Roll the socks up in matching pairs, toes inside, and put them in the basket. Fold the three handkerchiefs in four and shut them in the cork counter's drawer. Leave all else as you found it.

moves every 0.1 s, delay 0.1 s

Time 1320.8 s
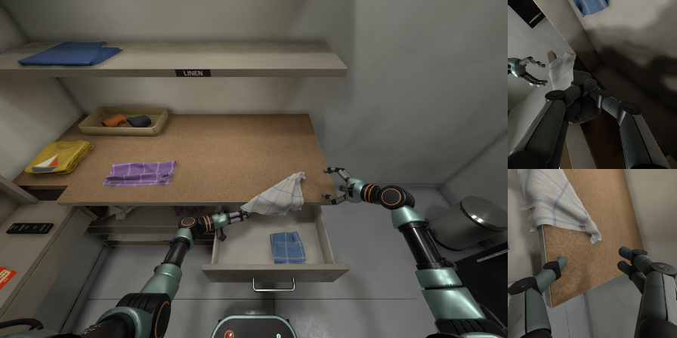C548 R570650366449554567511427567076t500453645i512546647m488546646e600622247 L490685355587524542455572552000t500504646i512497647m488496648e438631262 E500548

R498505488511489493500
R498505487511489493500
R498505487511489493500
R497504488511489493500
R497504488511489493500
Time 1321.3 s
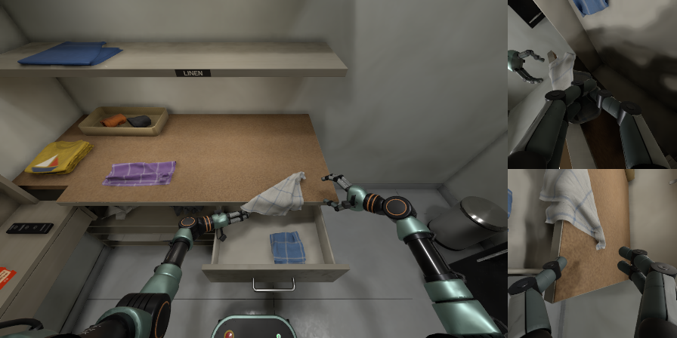C548 R569653360442548566489415552076t500453645i512546647m488546646e603621242 L490685355587524542455572552000t500504646i512497647m488496648e438631262 E500548

R498504488510490492500
R498505488510490492500
R496507489510490495500
R492514491509493501500
R488518493508496506500
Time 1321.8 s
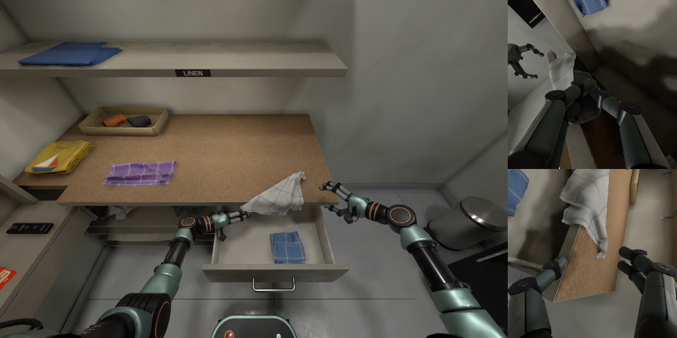C548 R568656354436544563470410532076t500453645i512546647m488546646e604620238 L490685355587524542455572552000t500504646i512497647m488496648e438631262 E500548

R487520493507497507500
R487520494506497507500
R488521494506496507500
R490517495505497506500
R495508497
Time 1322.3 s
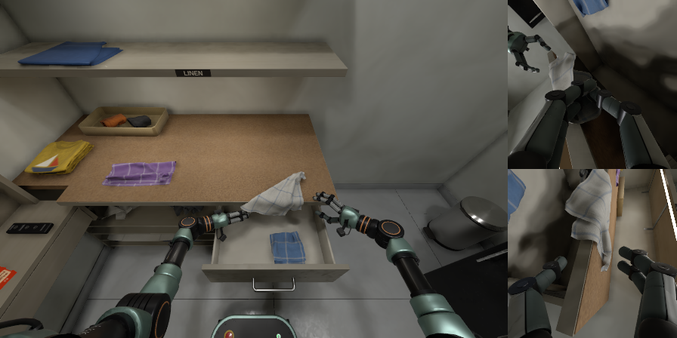C548 R561667351426526563481403517076t500453645i512546647m488546646e593627240 L490685355587524542455572552000t500504646i512497647m488496648e438631262 E500548

R498501498501500500500
hold
hold
R497498505
R494498509
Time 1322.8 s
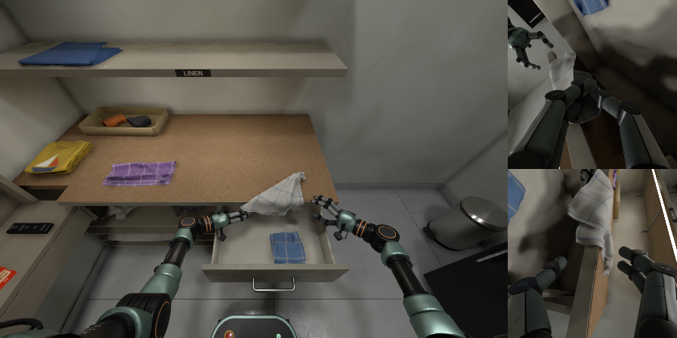C548 R560668351426524563482403516076t500453645i512546647m488546646e592627240 L490685355587524542455572552000t500504646i512497647m488496648e438631262 E500548

R492498511
R492498511
R493497511
R493498511
R493498511
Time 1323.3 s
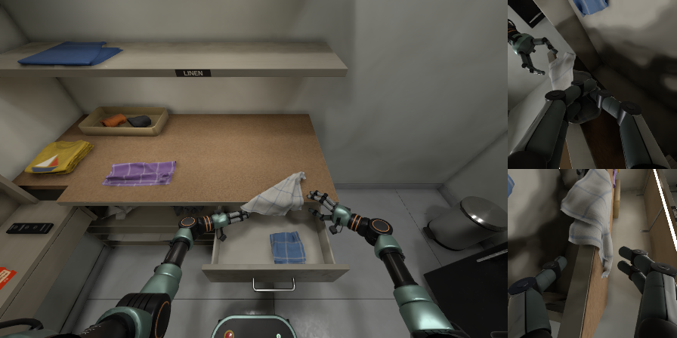C548 R556668357426524563482403516076t500453645i512546647m488546646e588628246 L490685355587524542455572552000t500504646i512497647m488496648e438631262 E500548

R493499510
R492498507
R491498502
R490498500
R490498500
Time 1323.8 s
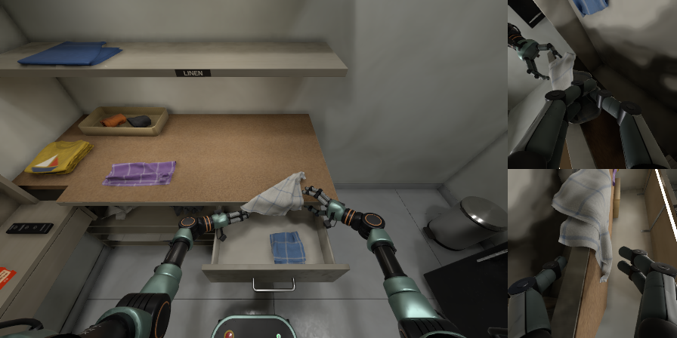C548 R553667361426524563482403516076t500453645i512546647m488546646e585629249 L490685355587524542455572552000t500504646i512497647m488496648e438631261 E500548

R489498500
R489498500
R490498500
R490498500
R490498500
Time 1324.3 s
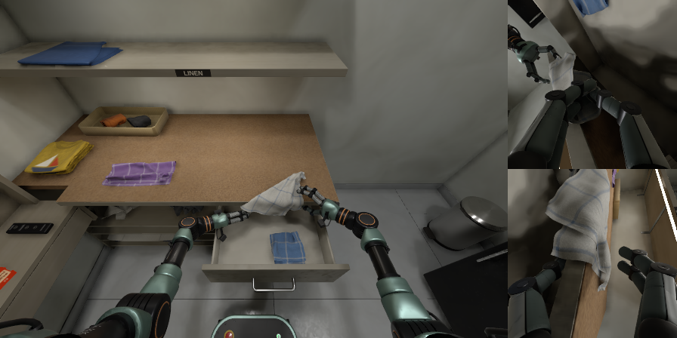C548 R548667361426524563481403516076t500453645i512546647m488546646e582630248 L490685355587524542455572552000t500504646i512497647m488496648e438631261 E500548

R491498499
R494498496
R497498493
R500498491
R500498491
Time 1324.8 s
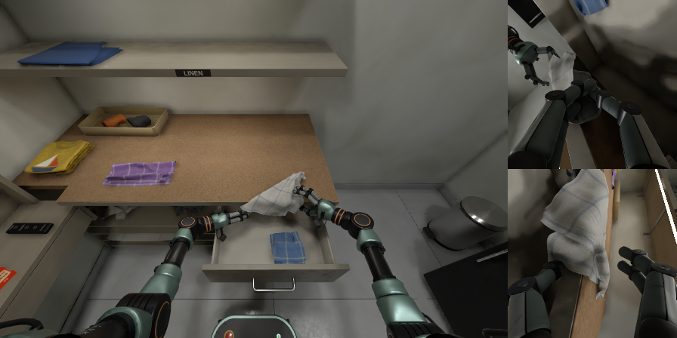C548 R544667360426524563481403516076t500453645i512546647m488546646e581631246 L490685355587524542455572552000t500504646i512497647m488496648e438631261 E500548

R500498491
R500498491
R500498491
R500497491
R500495492
